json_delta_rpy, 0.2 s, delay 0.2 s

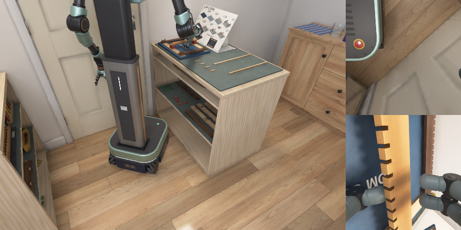R 504 -238 868, 57 57 -59, 42 42 81, 32, tips 0 -25 129, 12 24 131, -12 24 131. L 81 286 609, 0 6 -100, 3 100 6, 126, tips 0 75 145, 12 -74 147, -12 -74 147. Base. Camera -1185 -607 1480, 75 20 -62, 26 -97 0

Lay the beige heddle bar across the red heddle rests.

{"right": {"position": {"x": -1.2, "y": -0.4, "z": -0.6}, "grip": 0.16, "thumb": {"thumb_x": 0.0, "thumb_y": 2.7, "thumb_z": 0.1}, "index": {"index_x": 0.0, "index_y": -2.9, "index_z": 0.0}, "middle": {"middle_x": 0.0, "middle_y": -2.9, "middle_z": 0.0}}}
